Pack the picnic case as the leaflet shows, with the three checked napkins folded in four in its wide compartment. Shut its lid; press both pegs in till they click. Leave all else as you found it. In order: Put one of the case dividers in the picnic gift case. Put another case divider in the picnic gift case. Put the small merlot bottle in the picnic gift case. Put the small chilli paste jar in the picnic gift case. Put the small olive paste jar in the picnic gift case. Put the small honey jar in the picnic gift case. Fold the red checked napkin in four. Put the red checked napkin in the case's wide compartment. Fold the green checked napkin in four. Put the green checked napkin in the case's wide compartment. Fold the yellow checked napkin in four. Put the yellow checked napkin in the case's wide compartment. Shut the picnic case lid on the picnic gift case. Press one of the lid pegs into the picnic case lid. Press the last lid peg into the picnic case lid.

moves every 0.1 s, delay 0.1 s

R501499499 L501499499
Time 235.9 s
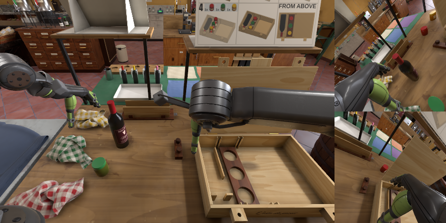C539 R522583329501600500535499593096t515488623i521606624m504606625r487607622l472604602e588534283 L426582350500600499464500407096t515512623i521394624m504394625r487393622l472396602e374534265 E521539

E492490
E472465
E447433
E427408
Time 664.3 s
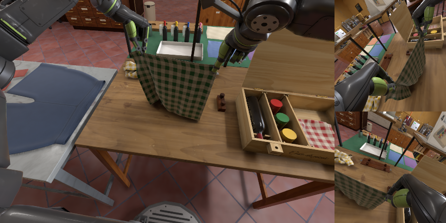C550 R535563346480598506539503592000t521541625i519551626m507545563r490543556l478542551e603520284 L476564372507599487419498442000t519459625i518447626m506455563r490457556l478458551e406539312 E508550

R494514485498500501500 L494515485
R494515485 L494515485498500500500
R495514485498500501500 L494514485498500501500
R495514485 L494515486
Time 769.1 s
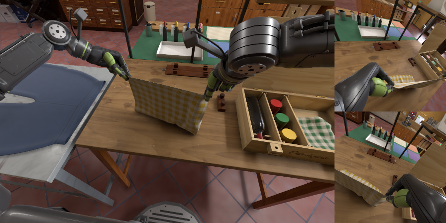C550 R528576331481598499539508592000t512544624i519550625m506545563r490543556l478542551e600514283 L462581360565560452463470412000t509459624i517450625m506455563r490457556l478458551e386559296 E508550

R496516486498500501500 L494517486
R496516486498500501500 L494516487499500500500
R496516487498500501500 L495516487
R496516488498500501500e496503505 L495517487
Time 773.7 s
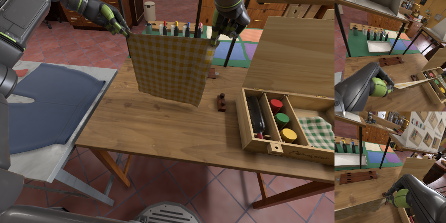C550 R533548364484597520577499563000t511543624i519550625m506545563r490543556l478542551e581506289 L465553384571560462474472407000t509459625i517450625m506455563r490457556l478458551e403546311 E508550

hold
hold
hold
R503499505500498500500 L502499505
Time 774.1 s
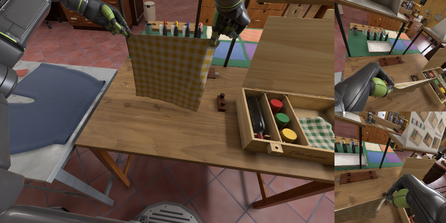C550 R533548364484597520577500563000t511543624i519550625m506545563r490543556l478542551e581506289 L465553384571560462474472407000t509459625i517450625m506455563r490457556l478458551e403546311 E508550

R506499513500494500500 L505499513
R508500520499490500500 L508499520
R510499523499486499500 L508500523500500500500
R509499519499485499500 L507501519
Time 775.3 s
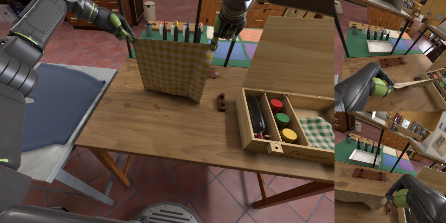C550 R535556370481597512551500586000t511544624i519549625m506545563r490543556l478542551e588513290 L466562390571560462474472407000t509459625i517450625m506455563r490457556l478458551e410548315 E508550

R495511476499500501500e507500496 L493512475
R494510474498500501500 L493511474499500500500
R494510474 L493510474
R494511476498500500500 L493512475
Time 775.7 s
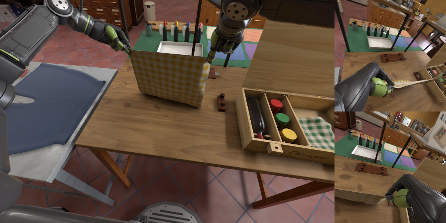C550 R532562360480597510552502586000t511544624i519549625m506545563r490543556l478542551e592513289 L464568380571560462474472408000t509459625i517450625m506455563r490457556l478458551e398553308 E508550

R495512478498500501500 L494512477
R495513479498500501500 L494513479499500501500
R496514480498500501500 L495514479
R496514481498500500500e501500499 L495515480
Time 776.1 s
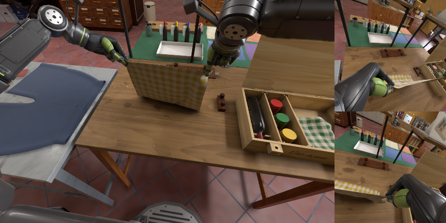C550 R529568351479598508552504586000t511544624i519549625m506545563r490543556l478542551e594514288 L461574371570560462474471408000t509459625i517450625m506455563r490457556l478458551e389556300 E508550

R496515481498500500500 L495515481
R495515481498500501500 L495516481499500500500
R496516482498500501500 L495516481
R497517482 L495517481
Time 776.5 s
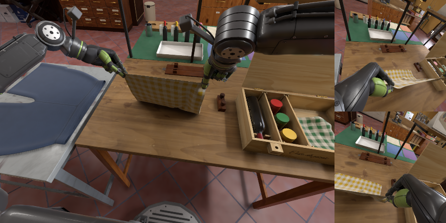C550 R527575343478598505552507585000t511544624i519549625m506545563r490543556l478542551e594515288 L459581363570559461474470408000t509459625i517450625m506455563r490457556l478458551e384559293 E508550

R496517481498500500500 L495517481
R496517481498500501500 L495518481
R496518482498500501500e498504504 L495519482499500501500
R496519482e497505505 L495519482
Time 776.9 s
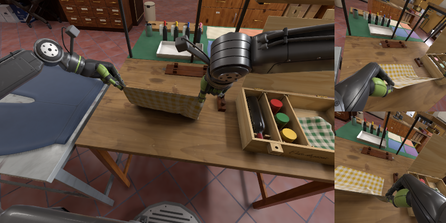C550 R525583335478597503552510585000t511544624i519549625m506545563r490543556l478542551e595517289 L456589355570559461474470408000t509459625i517450625m506455563r490457556l478458551e379560286 E508550

R496520482498499500500e496506506 L495520482
R496521482e496507506 L495521482
R496520482498500501500e496508506 L495521483499500500500
R497515486e497507505 L497516487
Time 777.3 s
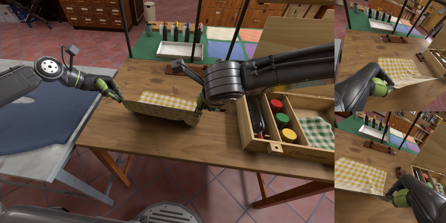C550 R523592328478597500551512585000t511544624i519549625m506545563r490543556l478542551e593520292 L454598348570559460475469408000t509459625i517450625m506455563r490457556l478458551e375561279 E508550

R499509491e498504504 L499509492
R501504496 L499503495
L500500498
hold
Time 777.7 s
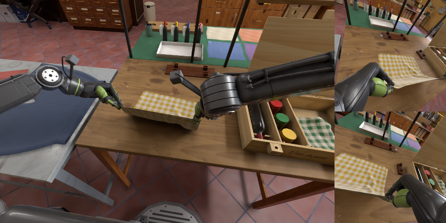C550 R522596325477597499551513585000t511544624i519549625m506545563r490543556l478542551e592522293 L453602345570559460475469409000t509459625i517450625m506455563r490457556l478458551e374561276 E508550

hold
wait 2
R502498502499500500500 L502498503
R504498506 L503497507500501501500
R506498511498500501500 L505496512
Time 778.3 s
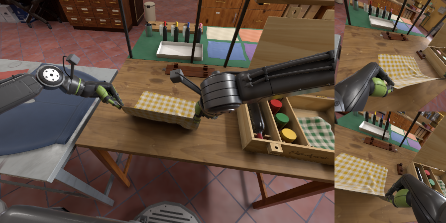C550 R522596326477597498551513585000t511544624i519549625m506545563r490543556l478542551e592522293 L454602346570559460474468409000t509459625i517450625m506455563r490457556l478458551e374561277 E508550

R507498515 L507496515501501501500
R507498516498501501500 L507496517
R507498516498501501500 L506497516501500501500
R507498515498500501500 L506498515501500502500
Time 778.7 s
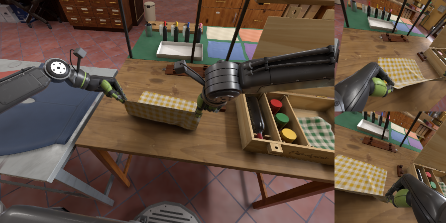C550 R524596333476597495552517584000t511544624i519549625m506545563r490543556l478542551e594523293 L456601353569560459474469409000t509459625i517450625m506455563r490457556l478458551e377563283 E508550

R507499514498500500500 L506498515
R507500514498500500500 L506498514500501501500e510499515
R506500514e499501501 L506499513
R506502513499500501500e499502501 L506502512501500502500
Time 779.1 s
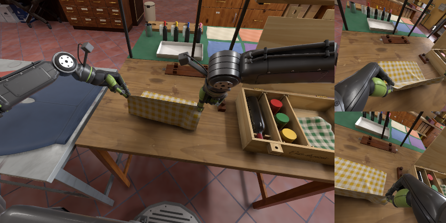C550 R527595339475597492551520583000t511544624i519549625m506545563r490543556l478542551e595525293 L459601360567562459473469409000t509459625i517450625m506455563r490457556l478458551e382564289 E508550

R506505512 L505505512
R507509512499500500500 L505507511500500501500
R507510512 L505508511500501502500
R506512512 L505510511
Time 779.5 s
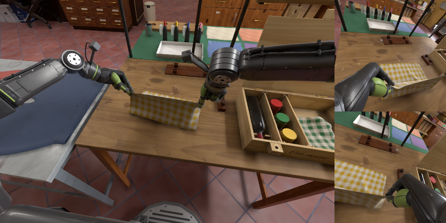C550 R529598345475596491551522583000t511544624i519549625m506545563r490543556l478542551e595527294 L461604365566563459474468409000t509459625i517450625m506455563r490457556l478458551e386565295 E508550

R506513511499501500500 L505510510500500501500
R506512511 L504510510500500502500
R505512511500500501500 L504510510
R505511511 L504509510
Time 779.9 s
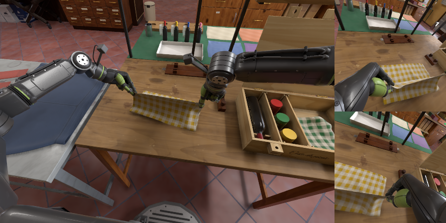C550 R531604351475596490552523583000t511544624i519549625m506545563r490543556l478542551e594531295 L462609370564564458473467409000t509459625i517450625m506455563r490457556l478458551e390567299 E508550

R506510510499500500500 L505509510500500502500
R506510511 L505508510
R505510511 L504508510500501502500
R504510510 L503508509
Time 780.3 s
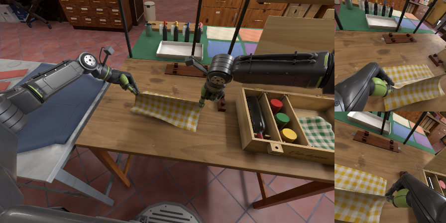C550 R533609356474596488551524582000t511544624i519549625m506545563r490543556l478542551e593535297 L464614375563566458474467409000t509459625i517450625m506455563r490457556l478458551e395569303 E508550

R505510510e495505504 L504507510501500502500
R505510510500500500500 L504507510501500502500
R505509510 L504507509
R505510509499500501500 L503508509500501501500
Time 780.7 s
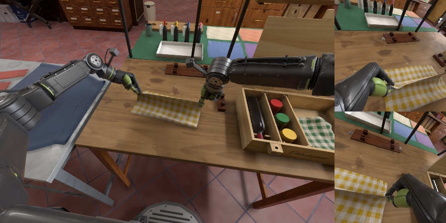C550 R534614361474596488551524582000t511544624i519549625m506545563r490543556l478542551e591538299 L466618380561567458474467409000t509459625i517450625m506455563r490457556l478458551e401571307 E508550

R504509509 L503507509500500502500
R503506507 L502504506500500502500
R503504504 L501502503
hold
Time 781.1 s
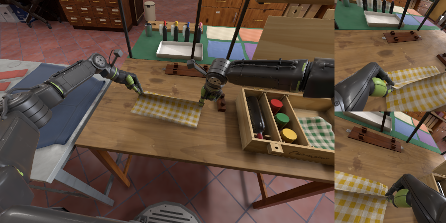C551 R535618365473595487551525582000t511544624i519549625m506545563r490543556l478542551e589541300 L466621383559568457474466410000t509459624i517450625m506455563r490457556l478458551e406572310 E508550

hold
hold
R501499500 L500499500
R502500501 L501500501
R502502502 L501501502500500501500
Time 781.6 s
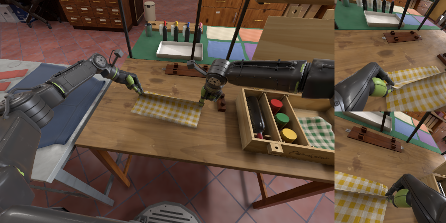C550 R535618366473596487551525582000t511544624i519549625m506545563r490543556l478542551e589542300 L467621384559568457474466410000t509459624i517450625m506455563r490457556l478458551e407572310 E508550

R502503503499500500500 L501502503
R502504503 L502502503500501501500
R503504503499500500500 L502502503500501502500
R503504503 L501502503
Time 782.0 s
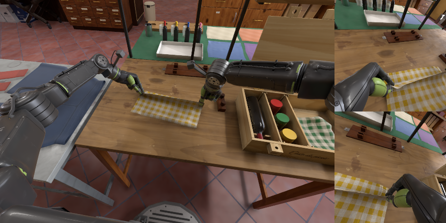C550 R536620367473595486551526582000t511544624i519549625m506545563r490543556l478542551e588544301 L467623385558569456474465410000t509459624i517450625m506455563r490457556l478458551e410572312 E508550

R503503503 L502502503500500501500
R503504503499500501500 L502502503500500501500
R503504503 L501502503
R502503502 L501502502500500501500
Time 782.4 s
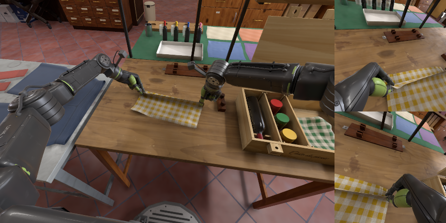C550 R536622369473595485551527582000t511544624i519549625m506545563r490543556l478542551e587546301 L468624387557570456474465410000t509459624i517450625m506455563r490457556l478458551e414572314 E508550

R502501501
L500499499
hold
hold
Rt505514495i500485494r500500501l500500501 Lt507483494i503516493
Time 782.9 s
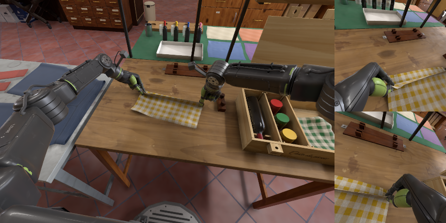C550 R537623370472595485551528582000t511544624i519549625m506545563r490543556l478542551e587547302 L468625388556570456474464410000t509459624i517450625m506455563r490457556l478458551e416572314 E508550

Rt505504498i499494497m500499504r500498503l500500502 Lt506493497i501505497m500501504r500500503l500501501
Rt504492500i497507500m500500506r500499505l501497505 Lt506505499i499492500m500502508r500503505l501502505
Rt504488500i496515501m500498508r500498505l501497507 Lt506510500i498486501m500500507r500502509l501502508
Rt506488500i496520501m500499508r500499504 Lt507511500i498485500m500500506
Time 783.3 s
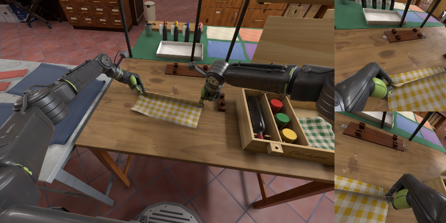C550 R537623370472595485551528581000t511538624i518551625m506544567r490542560l478540554e587547302 L468625388556570456474464410000t512462624i517447625m506457569r490459560l479460554e416572314 E508550

R500498499500500500500i497512500r500500502l501500504 Lt502507500i499491500m500500502r500500504
Rt500497500i499503500m500500502r500500502 Lt500502500i499498500m500500502r500500502l500500501
Ri500498500m500501501r500500502 Lm500500502
Rt499501500r500500502 Li500501500
Rt500501500r500500502
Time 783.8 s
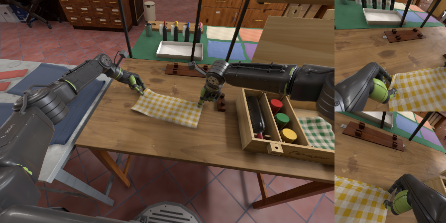C550 R537623370473595485551528581010t515529624i515564626m506543574r490541564l479539559e586547302 L468625388556570456474464410009t515470624i515436625m506457573r490460566l479461559e416572314 E508550

hold
Rr500499501
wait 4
R501499500 L501499500
R501499501 L501498501
R502498502 L501497502
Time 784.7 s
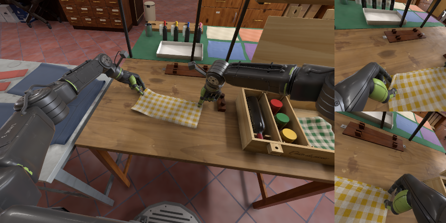C550 R537623371473595485551528581009t515530624i515564626m506544575r490540566l479539560e586547302 L468626389556570456474464410008t515470624i515437625m506457574r490460566l479461559e416572314 E508550

R502496503 L500496503
R502495503 L500495504
R502494504 L500493504
R502493504 L500493504
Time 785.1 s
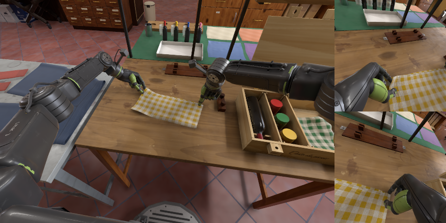C550 R537622372473595484551528581009t515530624i515564626m506544575r490540566l479539560e586547302 L468624391556570456474464410008t515470624i515437625m506457574r490460566l479461559e419572316 E508550

R502492504 L499492504
R501490504 L500490504
R501487504 L499487504
R501485504e496493501 L499486503
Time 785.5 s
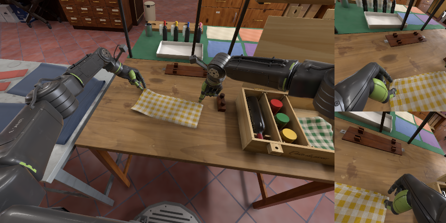C551 R538618374473595485551528581009t515530624i515564626m506544575r490540566l479539560e585546302 L467621393556570456474464410008t515470624i515437625m506457574r490460566l479461559e423569318 E508550

R501485503e496493501 L498485502
R501486501501498499500e498493500 L497485501
R500486499502495499500 L496487499501500500500
R499486496504491499500 L496486497503501499500
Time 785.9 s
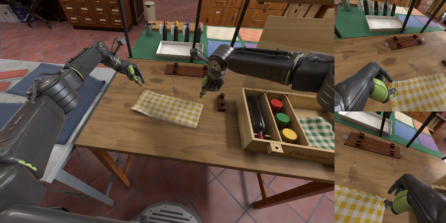C551 R538612376474595485549527583009t515530624i515564626m506544575r490540566l479539560e584542302 L466615395556570456474465410008t515470624i515437625m506457574r490460566l479461559e425566319 E508550

R499487494505489498500 L494486495503500499500
R499488492505489498500 L493487493503500499500
R498488490505489498500 L492487492503500499500
R497488488505489498500 L491487491503500499500e479496492
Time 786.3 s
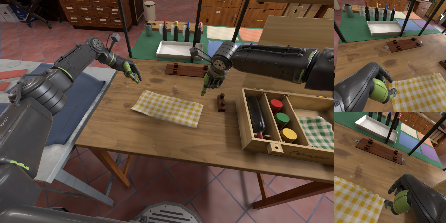C550 R538607374479597488536519591009t515530624i515564626m506544575r490540566l479539560e588539300 L463610394557571459473469409008t515470624i515437625m506457574r490460566l479461559e417565317 E508550

R497488486505488498500 L490488489503500499500
R497489484505488498500 L489488488503500500500
R496489483505489498500 L488488486503500500500
R496489481505489498500 L487487485503500499500
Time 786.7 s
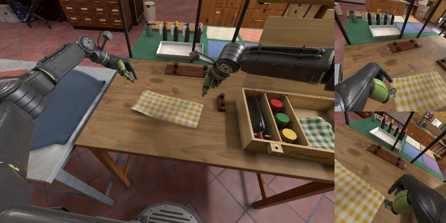C550 R536603368484598492520511597009t515530624i515564626m506544575r490540566l479539560e594536296 L458605390557573462473473407008t515470624i515437625m506457574r490460566l479461559e407564312 E508550

R496489479505489498500e511491490 L486488484503500499500
R496490476505489498500 L485488482503500499500
R495490476505489498500 L485489481502500499500
R496492481503491499500 L489491485502500499500
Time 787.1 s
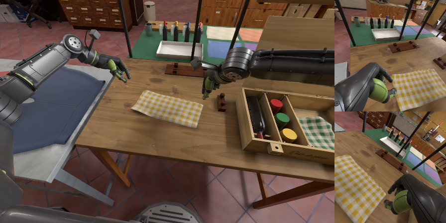C550 R534599359489599498504502600009t515530624i515564626m506544575r490540566l479539560e600532291 L452601383558574466473478406008t515470624i515437625m506457574r490460566l479461559e396563304 E508550

R498495487502495500500 L493494490
R500498494501498500500
R501499498
L501499499
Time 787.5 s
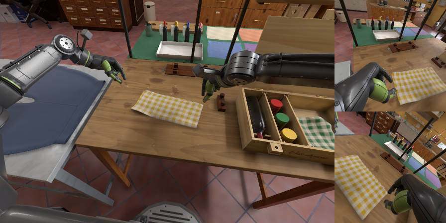C550 R534597355490599500497499600009t515530624i515564626m506544575r490540566l479539560e603531289 L449599380559574467473479406008t515470624i515437625m506457574r490460566l479461559e391563300 E508550

hold
R500499499500499500500t500494500i500505500
R496499500500496500500t500484500i500516500
R491500502500493500500
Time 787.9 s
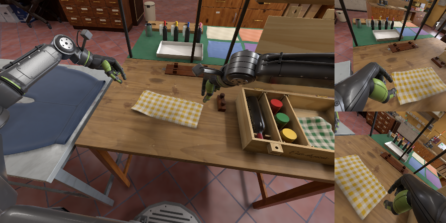C550 R533597355490599500495500600013t515527624i515566626m506544575r490540566l479539560e603531289 L449599380559574467473479406008t515470624i515437625m506457574r490460566l479461559e391563300 E508550

R487501504500490499500
R484502506500487499500
R482503506501485499500e487501510
R480503506501483499500
